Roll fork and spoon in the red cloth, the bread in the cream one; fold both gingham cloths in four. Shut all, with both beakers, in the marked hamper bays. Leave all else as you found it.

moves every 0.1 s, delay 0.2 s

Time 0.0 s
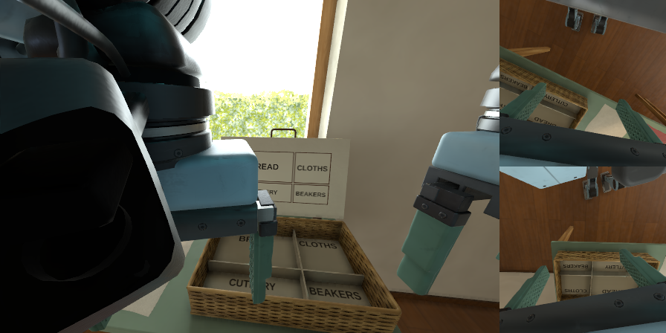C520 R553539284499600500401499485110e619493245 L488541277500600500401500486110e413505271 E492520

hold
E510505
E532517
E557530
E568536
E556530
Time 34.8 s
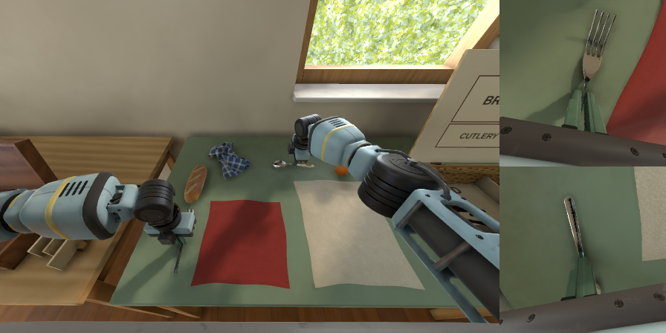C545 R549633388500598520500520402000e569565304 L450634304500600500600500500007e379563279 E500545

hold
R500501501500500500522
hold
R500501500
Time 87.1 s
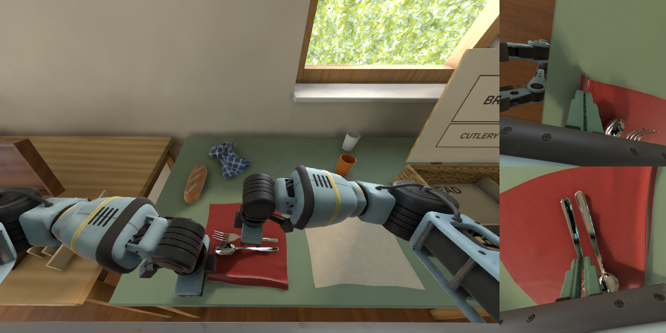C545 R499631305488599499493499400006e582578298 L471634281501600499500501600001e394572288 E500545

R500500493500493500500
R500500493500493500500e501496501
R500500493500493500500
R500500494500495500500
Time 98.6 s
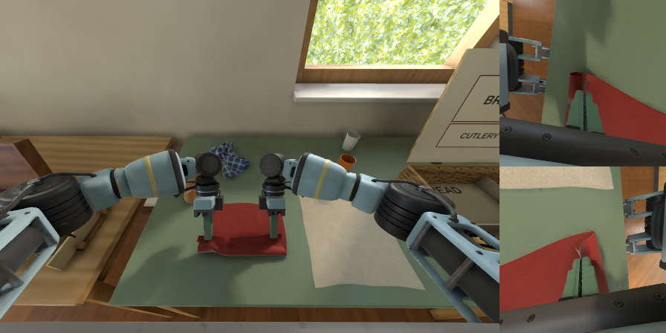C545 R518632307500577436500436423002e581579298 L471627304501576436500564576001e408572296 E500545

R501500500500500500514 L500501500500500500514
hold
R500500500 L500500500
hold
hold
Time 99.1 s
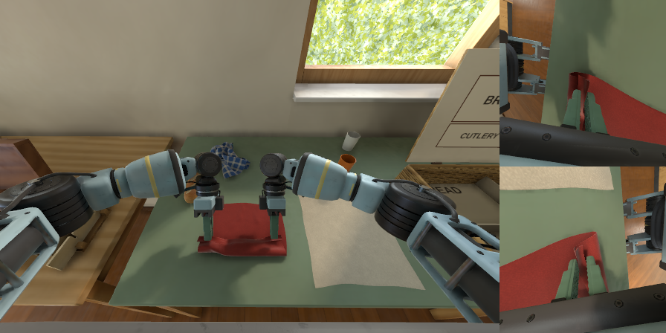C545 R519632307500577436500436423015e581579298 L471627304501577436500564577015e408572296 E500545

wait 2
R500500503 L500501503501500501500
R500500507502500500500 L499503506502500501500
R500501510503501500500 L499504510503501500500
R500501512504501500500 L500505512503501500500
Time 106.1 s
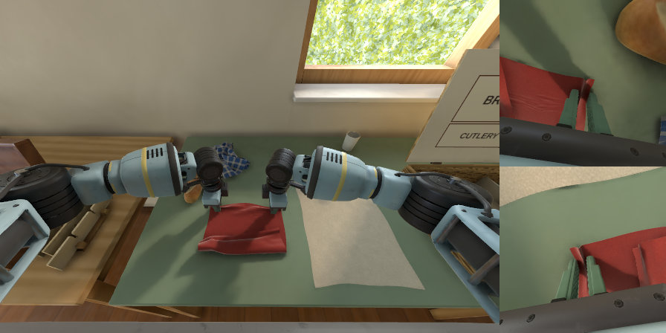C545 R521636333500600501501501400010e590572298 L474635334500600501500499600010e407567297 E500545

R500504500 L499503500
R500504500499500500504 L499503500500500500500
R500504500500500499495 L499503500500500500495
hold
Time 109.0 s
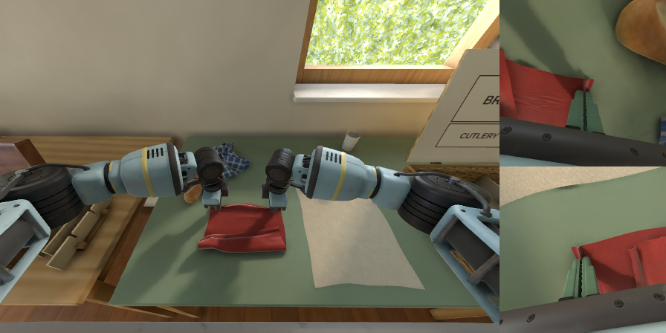C545 R521636333500600500501500400002e590572298 L474635334500600500500500600002e407567297 E500545

hold
R501503500 L499503500
hold
R500504500
L499504500
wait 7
L499503500
R501503500
hold
L499504500
R500504500
hold
hold
hold
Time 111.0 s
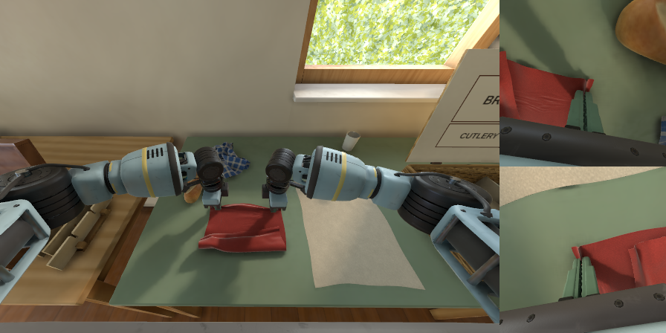C545 R521636333500600500501500400002e590572298 L474635334500600500500500600002e407567297 E500545

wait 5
R501500498500500500500 L499500498500499500500
R500496495501500500500 L500496495501499500500
R500490493502501500500 L500490493502500500500
R500486491503501500500 L500485491503500500500
R500485489503500500500 L500485489503500500500
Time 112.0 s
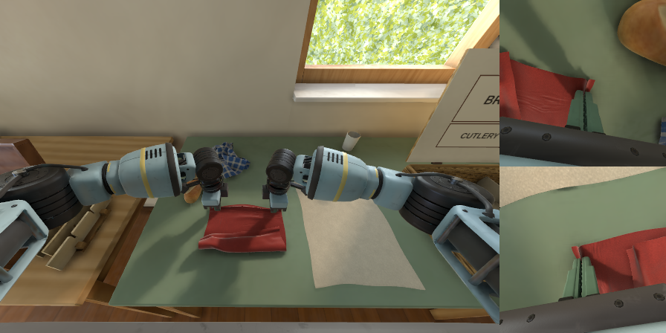C545 R521635332500600501501501400002e591572298 L474634333500600501500499600002e406566296 E500545

R500486489503500500500 L500487488503500500500
R499488488503500500500 L500488487503500500500
R500489487503500500500 L500488487503500500500
R500488486503500500500 L501488486503500500500
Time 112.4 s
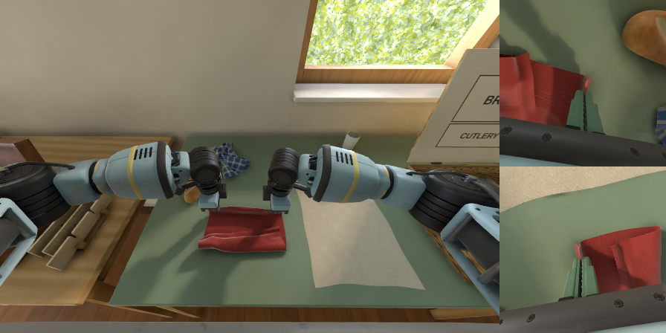C545 R521629328500600506500506400002e594569297 L474628329500600506500494600002e403564296 E500545

R500488486503500500500 L501489486503500500500
R500490486503500500500 L500491485503500500500
R500493485503500500500 L500492485503500500500
R500495484504500500500 L501494484503500500500e496494499
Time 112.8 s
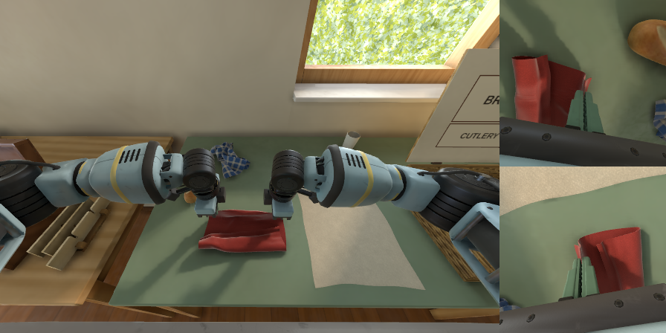C545 R521624322500599511500511401002e596568297 L474623323500599511500489599002e400562295 E500545

R500496483504500500500 L500496483504500500500
R500497483504500500500e502497499 L500497482504500500500
R500497483504500499500 L500497482504500500500
R500499483504500499500 L500498483504500500500
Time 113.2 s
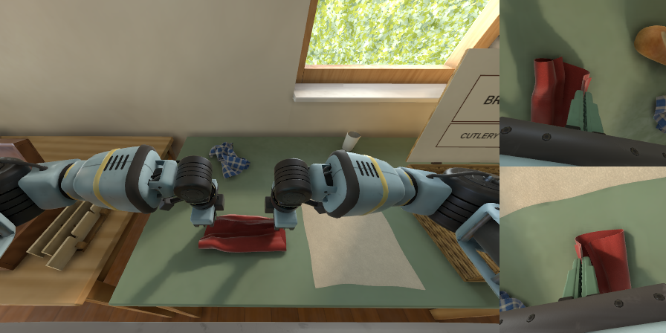C545 R521621315499599516500516401002e598567296 L474620316500599516500484599002e397560294 E500545

R500501483504500500500 L500501483504500500500
R500503483504500500500 L501502483504500500500
R500505483504500500500 L501504482504500501500
R499505483505500500500 L500505482504500501500
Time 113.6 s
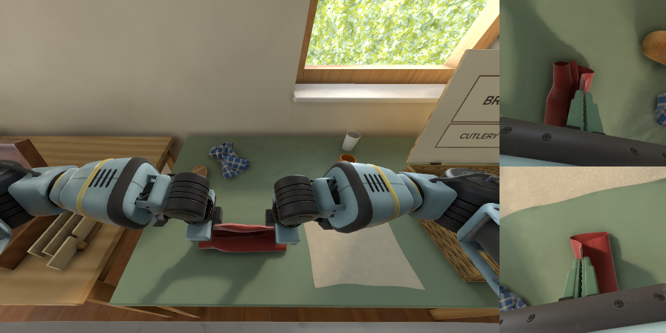C545 R521621308500597523500523403002e599567296 L474620308500597523499477597002e396560293 E500545

R499505484505500500500 L500505483504500500500
R500506484504500500500 L500506484504500500500
R500508485504500500500 L501507484504500500500
R500510486504500500500 L501509485504500500500
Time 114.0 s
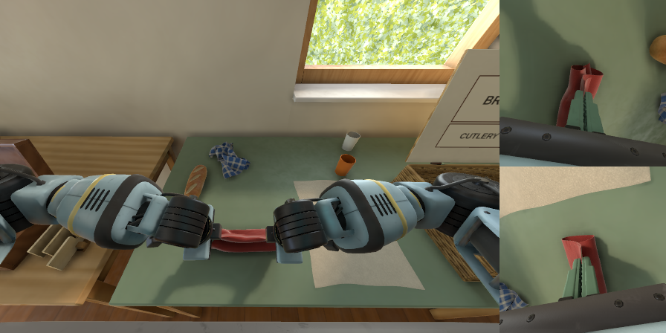C545 R521623300500596529500529404002e598570295 L474622301500596529499471596002e397563293 E500545

R500511486504500500500 L500511486504500500500
R500511486504500500500 L499512487505500500500
R500511487505500500500 L500512486505501500500
R500512488505500500500 L500512487504501500500
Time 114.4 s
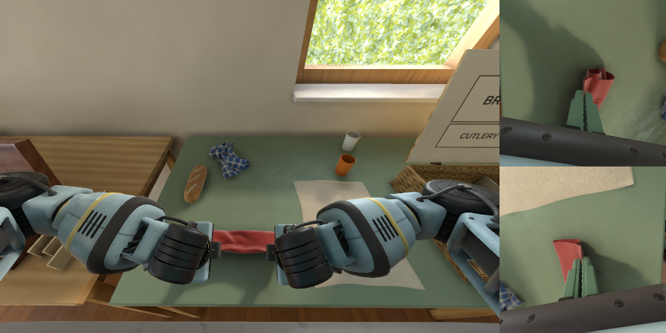C545 R521626295500594534500534406002e596575295 L474625295500594534499466594002e399567293 E500545

R500513489504500500500 L500513488504500500500
R500511491503500500500e494507500 L500512491504500500500e507509501
R500508494502500500500 L500509493e506506500
R500504497 L500504497501500500500
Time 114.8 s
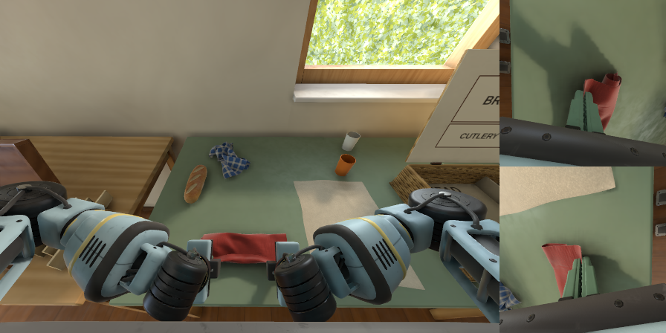C545 R521632289500591541500541409002e594580294 L474631289500591541499459591002e401573292 E500545

R500502499
hold
hold
R500500498497499499500 L500500497496500501500
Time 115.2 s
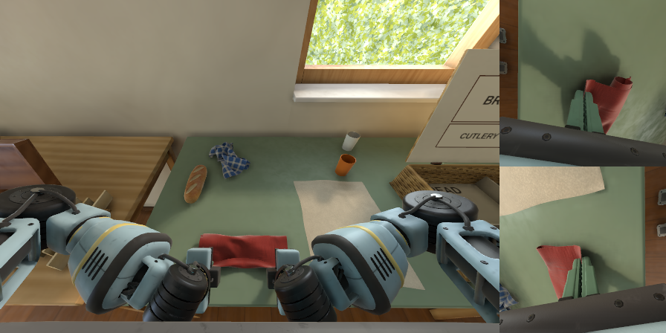C545 R521634287500590543499543410002e592581294 L474633287500590543499457590002e403575292 E500545

R500499496494499499500 L500500495493500501500
hold
L500500499
hold
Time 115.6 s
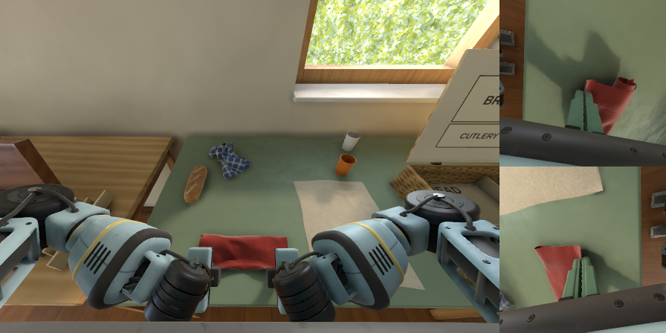C545 R521634286500593538501538407002e593580294 L474633286499593538500462593002e402575292 E500545

hold
R500500500500500500514 L500500500500500500514
hold
hold
hold
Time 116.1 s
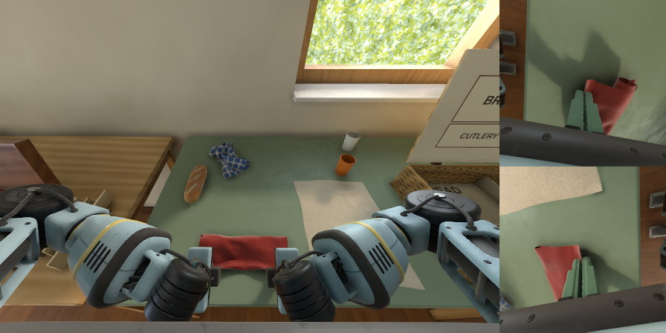C545 R521634286500593538501538407008e593580294 L474633286499593537500463593004e402575292 E500545

hold
hold
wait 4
R499500497497500500500 L500500498497500500500
R499500495495500500500 L500500495495500499500
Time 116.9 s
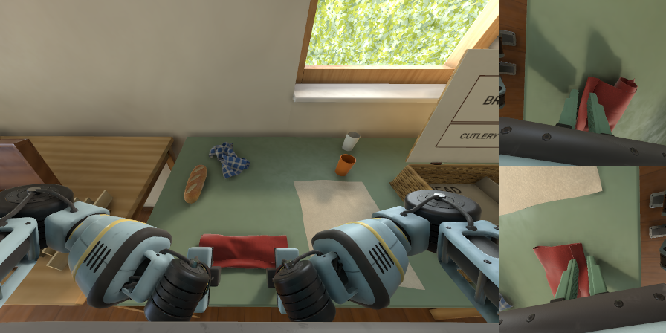C545 R521634286500593538501538407016e593580294 L474633286499593537500463593016e402575292 E500545

R500500493493501500500 L500500493492500499500
R500500491490501500500 L500500492490500500500
R500500491489500500500 L500500491490500500500
R500500491489500500500 L500500491490500500500
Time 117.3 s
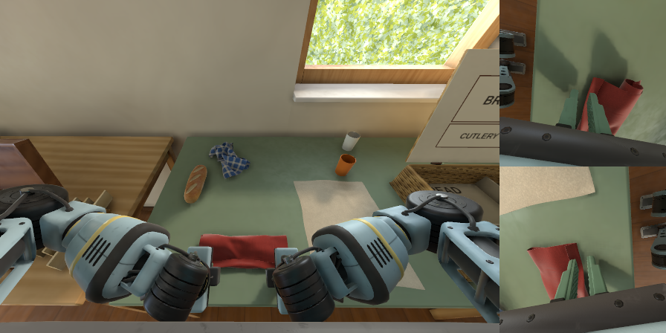C545 R521634284500595530500530405016e593580294 L474633283500596529500471596016e401574292 E500545

R500500490490500500500 L499500490489500500500
R500499490490500501500 L500499490490500500500
R500497491490500500500 L500497491491500500500
R500494494491500500500 L500494494491500500500
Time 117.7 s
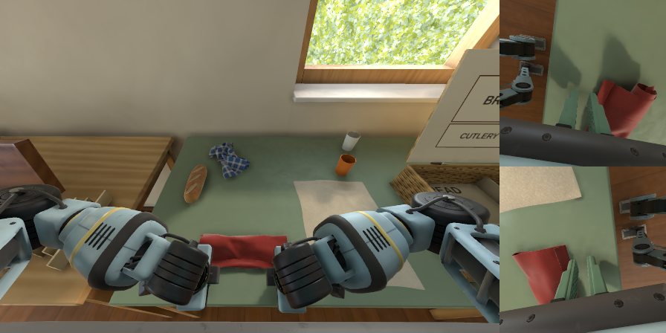C545 R520634279500599514500514401016e595580293 L474633279500599514500486599016e399573291 E500545

R499487499494500500500 L500488500493500499500
R500482503496500500540 L501482504495500499540
R500481506497500500540 L501481508497500500540e499484504
R499483509497500501536 L502484511498500500536
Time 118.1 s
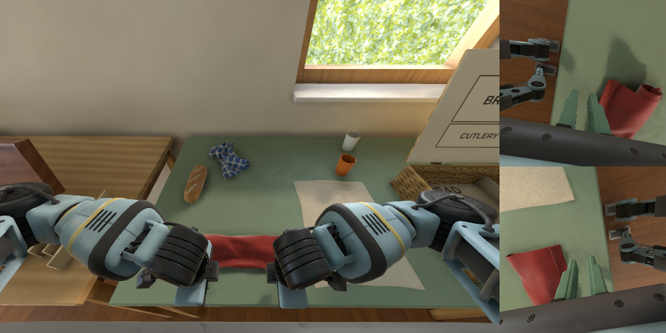C545 R520630278500600503500503400017e596579293 L474629278501600503500497600017e398572291 E500545

R498489515498500502500 L505490516499500498500
R496495520499500502500 L506494519499499497500
R495497522500500502500 L507496521500500497500
R495498522501500503500 L507496521500500497500
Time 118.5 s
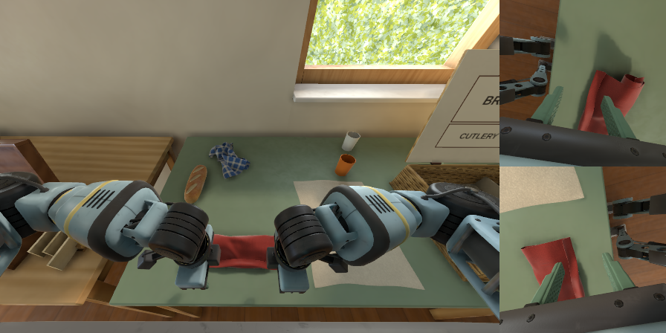C545 R520624283498600499500499400060e597575294 L475623283502600500500500600060e397566292 E500545

R495498522501500503500 L507496521500500498500
R495498522500500503500 L507495521500500498500
R495498522500500503500 L507495521500500497500
R495498521500500503500 L506496520501500497500
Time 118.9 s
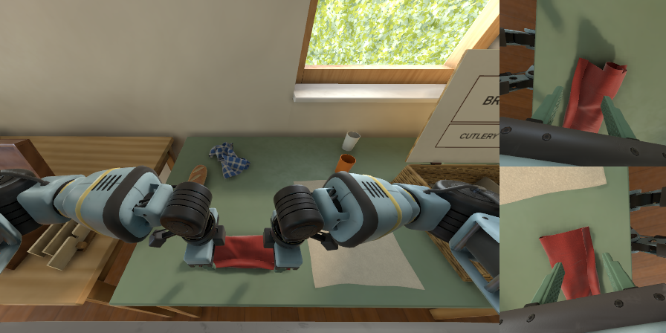C545 R518623291495600500500500400060e598574294 L478622291506600499500501600060e397565293 E500545

R496498518500500502500 L505496517501500498500
R497498513500500502500e500495502 L504497513500500498500
R498499507 L503499507
L501500502
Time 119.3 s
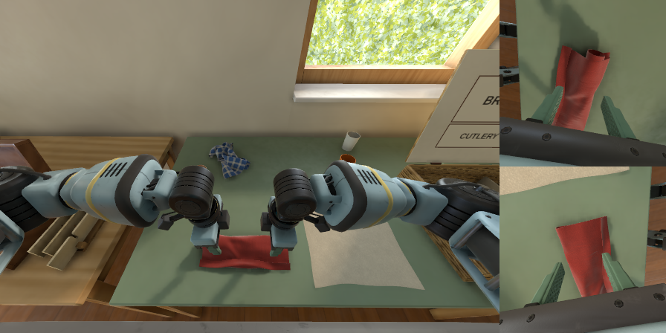C545 R516622301491600499500499400060e598573294 L481619300510600500500500600060e398564293 E500545

R500500500
hold
R500501500
R500504500 L500505500
R501509501 L500510501
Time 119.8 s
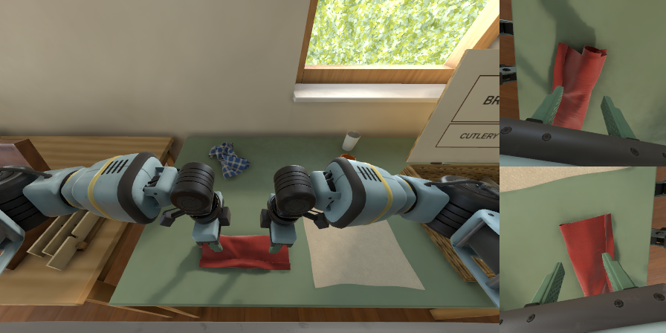C545 R515622302490599500500500400060e598571295 L481619301510599499500501600060e398564293 E500545

R501514501 L500514501
R500517502 L500517501501500501500e502505500
R500516502501500500500 L501516501
R500511501 L501511501
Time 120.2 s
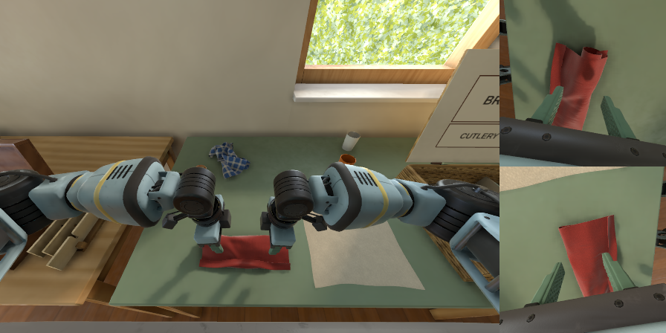C545 R515625302490599500500500400060e598573294 L481623302510599499500501600060e399566293 E500545

R500506500 L500506500
R500502500
hold
hold
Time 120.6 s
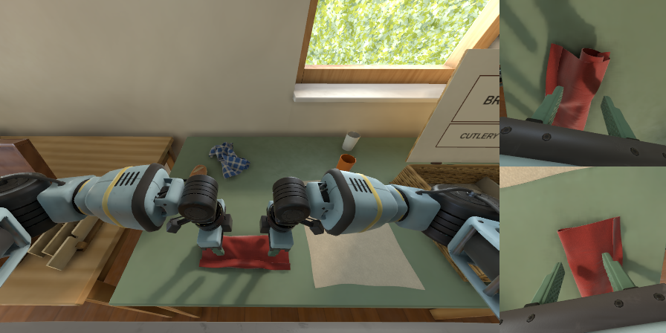C545 R515630303490600500500500400060e598576293 L481628302510600500500500600060e399568293 E500545

R500500500 L500501500
R500501500 L500502500
R500503500 L500504500
R500504500 L501505500
R500505500 L501505500
R500505500 L500506500
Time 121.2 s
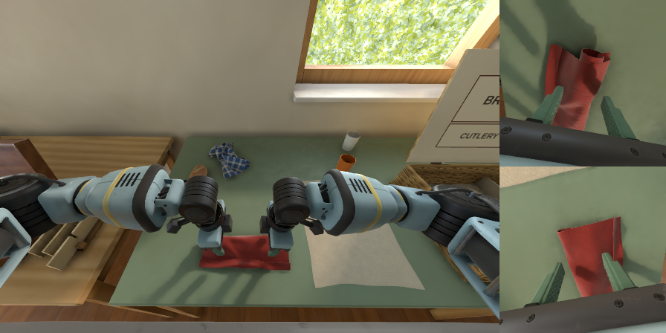C545 R515631303490599500500500400060e598576293 L481629302510600500500500600060e399568293 E500545

R500504500 L500506500
R500504500 L500506500
R500504500 L500506500
R500504500499501500500 L500506500
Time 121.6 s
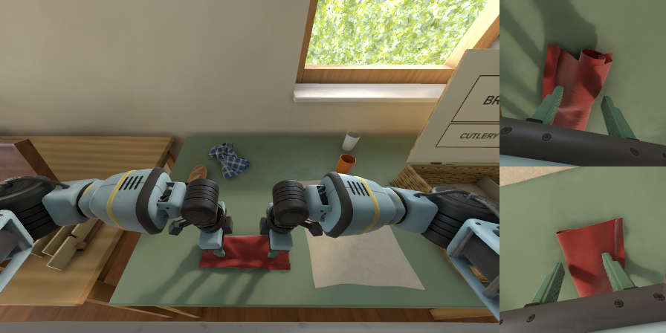C545 R515633303490599500500500400060e598577293 L482631302510600500500500600060e400570293 E500545

R500504500 L500505500
R500504500500500500500 L500504500
R500503500 L500503500
L500502500
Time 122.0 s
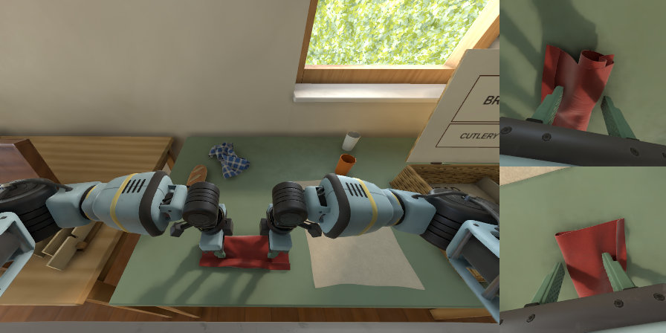C545 R516635303490600500499500400060e598578292 L482634302510600500500500600060e400571292 E500545

hold
hold
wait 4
R500500500500500500497 L500500500500500500497
hold
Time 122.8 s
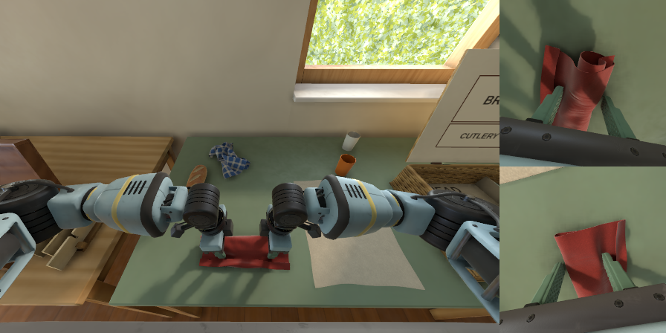C545 R516635303490600500500500400060e598578292 L482635302510600500500500600060e400572292 E500545

R500500500500500500497 L500500500500500500497
hold
R500500500500500500497 L500500500500500500497
hold
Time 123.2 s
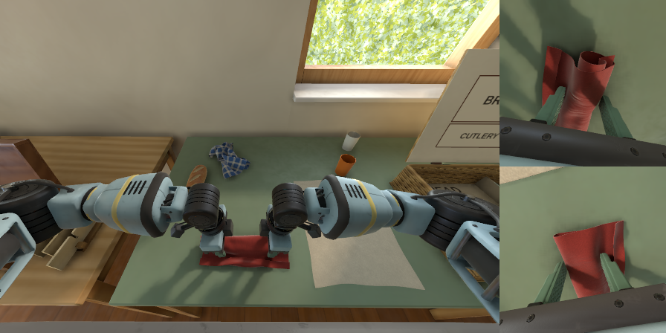C545 R516635303490600500500500400054e598578292 L482635302510600500500500600054e400572292 E500545

R500500500500500500497 L500500500500500500497
hold
R500500500500500500497 L500500500500500500497
hold
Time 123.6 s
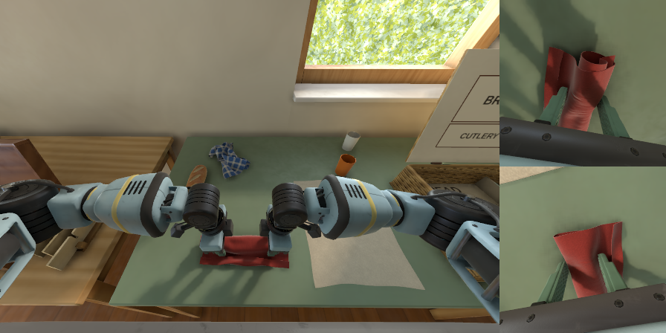C545 R516635303490600500500500400048e598578292 L482635302510600500500500600048e400572292 E500545

R500501500500500500497 L500500500500500500497
hold
R500500500500500500497 L500500500500500500497
R500500500
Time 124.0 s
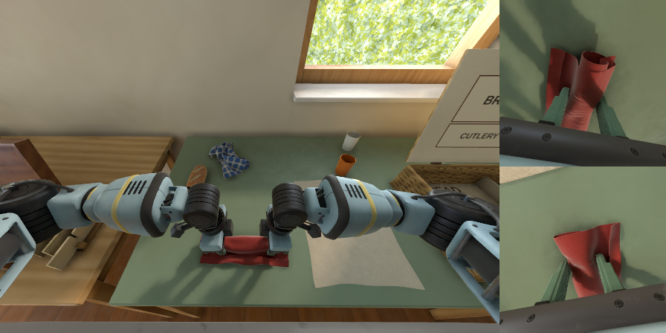C545 R515636303490600500500500400042e598578292 L482635302510600500500500600042e400571292 E500545

R500500500500500500497 L500500500500500500497
hold
R500500500500500500497 L500500500500500500497
hold
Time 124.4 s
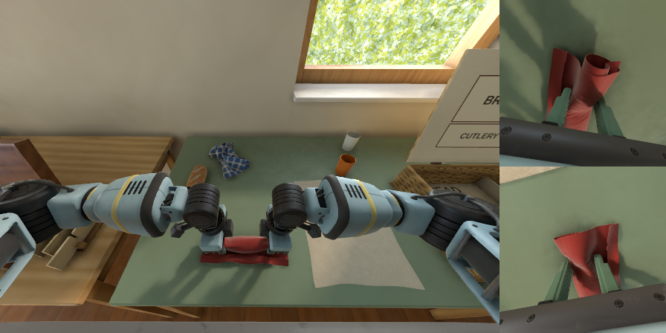C545 R515635303490600500500500400036e598578292 L482635302510600500500500600037e400571292 E500545

R500500500500500500497 L500500500500500500497
hold
R500500500500500500497 L500500500500500500497
hold
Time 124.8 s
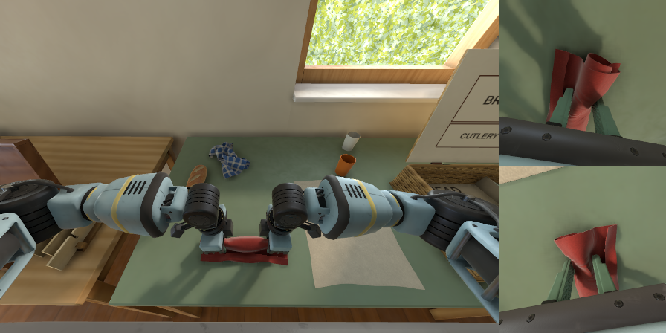C545 R515635303490600500500500400030e598578292 L482634302510600500500500600031e400571292 E500545

R500500500500500500497 L500500500500500500497
hold
R500500500500500500497 L500500500500500500497
hold
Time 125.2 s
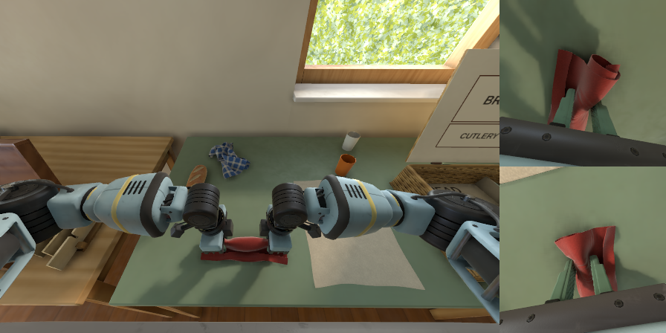C545 R515635303490599500500500400024e598578292 L482634302510600500500500600025e400571292 E500545

R500500500500500500497 L500501500500500500497
hold
R500501500500500500497 L500501500500500500497
hold
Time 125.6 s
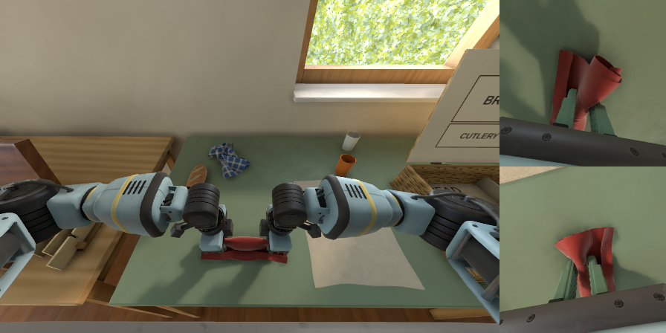C545 R515635303490599500500500400018e598578292 L482634302510600501500499600021e400571292 E500545

R500500499500500500497 L500501500500499500497
hold
R500500500499500500497
hold
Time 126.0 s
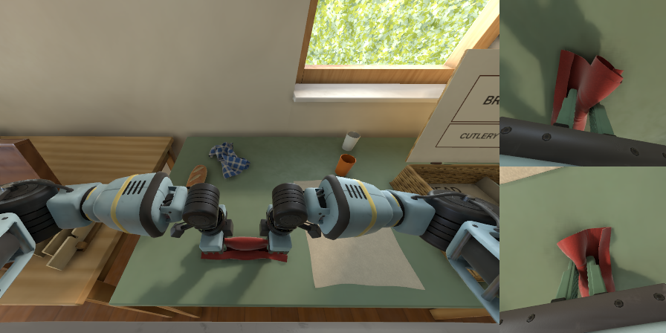C545 R515635303490599500499500400014e598578292 L482634302510599500500499600020e400571292 E500545

R500501499500500500497
hold
hold
R500500499499499499497
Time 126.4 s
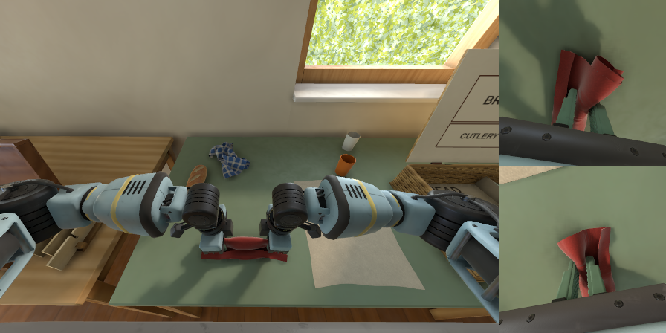C545 R515635303490599501499501400013e598578292 L482634302510599500500500600020e400571292 E500545

R500496500 L499498502
R500492501499499500500 L499493504
R500487503499499500497 L499488506
R500485505500499500500 L500485507
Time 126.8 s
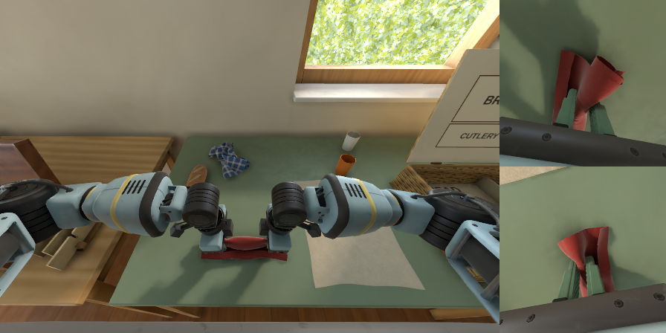C545 R515634303490600500499500400010e598578293 L482633302510599501500499600019e400571292 E500545

R500486509503499500497 L500486511503499500500
R500489513506499500500 L500490514506499500497
R500491516508499500500 L499491517508499500500
R499492517508500500500 L499491518509499500500
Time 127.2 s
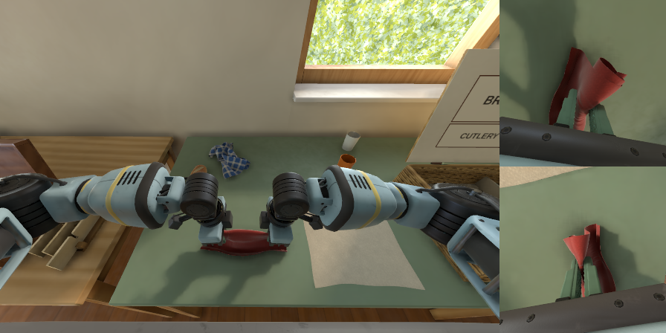C545 R515629306490599503500503400006e598575294 L482628306510599503500497600019e400568293 E500545

R500493516508500500500 L500492517509499501500e501491503
R500493517509500500500 L500493517509500501500
R500492517510499500500e500491503 L500492518510500500500
R500492516509499500500 L500492517509500500500
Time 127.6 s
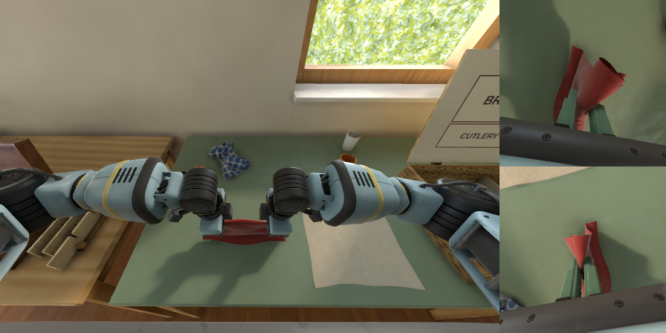C545 R515626312490599513501513401006e598573295 L481625312509599514499486599019e400565294 E500545

R500494513507500500500 L500493513508499500500
R500495510505500500500 L500495510506499500500
R500497505503500500500 L500497506
L500499503501500500497
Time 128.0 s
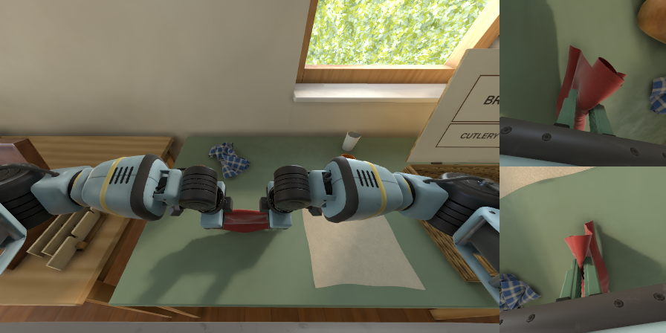C545 R515622319490596526501526403006e598570295 L481622319509596527499473596019e400563294 E500545

hold
L500500500
hold
hold
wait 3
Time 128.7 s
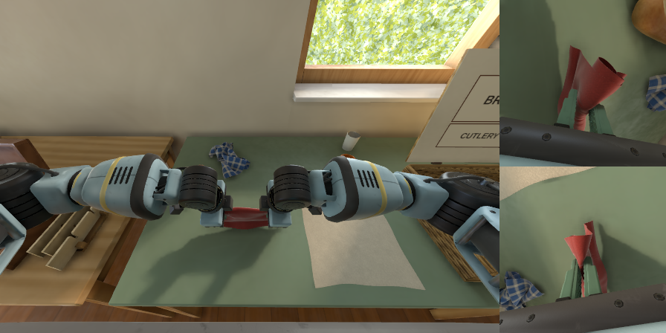C545 R515621321490595529501529404006e598569295 L481621320509595529500471596019e400563294 E500545

hold
hold
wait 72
R500502499501500499500 L500501499501499499500
R500505498502500499500 L500503498503499499500
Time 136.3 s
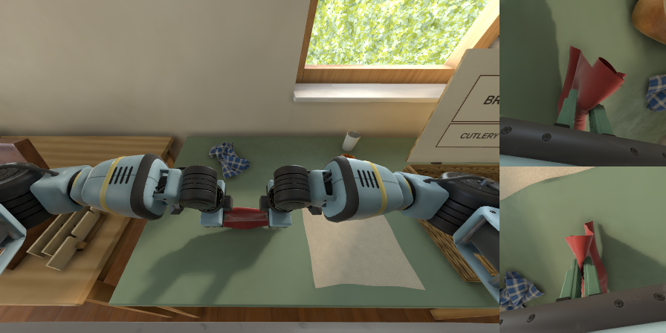C545 R515622321490595529501529404006e598569295 L481621320509595529500471596019e400563294 E500545

R500507497503500500500 L500506497504499499500
R500508497503500500500 L501507497504499499500
R501507495503500500500 L501506495503500500500
R500506493 L501505493502500500500
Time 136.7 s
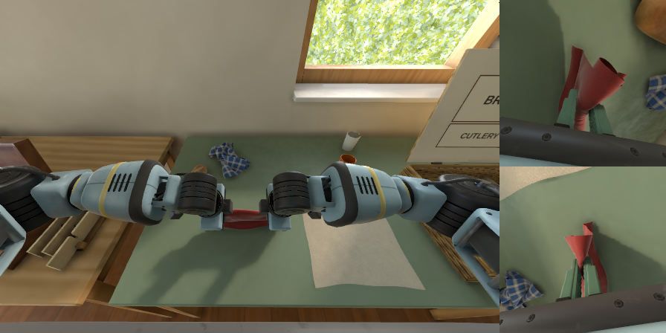C545 R515623320490594532500532405006e598570295 L481622320510594532499468595019e399564294 E500545

R500505492501500500500 L500504492
R500505491501500500500 L500504492502499499500
R500504492 L500504492
R500505492501499500500 L500504492
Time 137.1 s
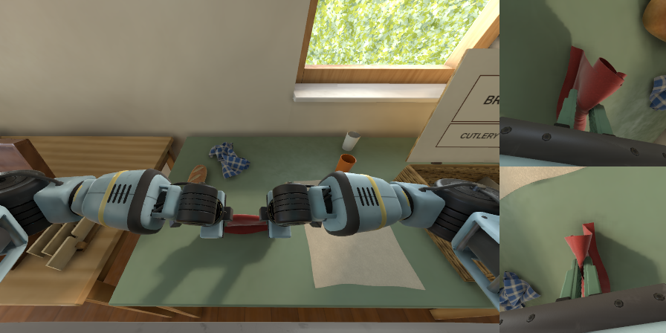C545 R515626317490593535500535406006e598573294 L482625316510593535500465594019e399566293 E500545

R500505491 L500504492501500500500
R500504490 L500504492
R500504491 L500503491
R500504491 L500503491499499500500
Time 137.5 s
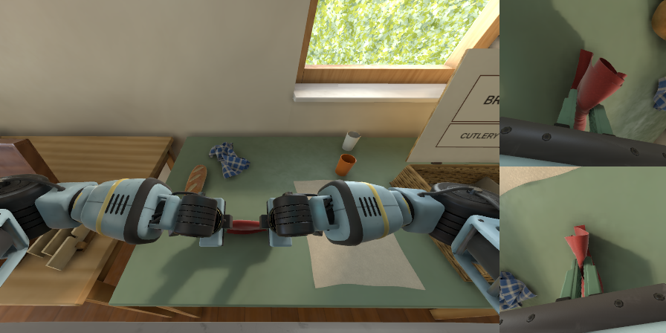C545 R515628313490593536501536407006e599574294 L482627313510592537500463593019e399568293 E500545

R500504490499500500500 L501504491
R501504490 L501504491e500500500
R500504490498500500500 L500503491499500499500
R500504490 L500502491
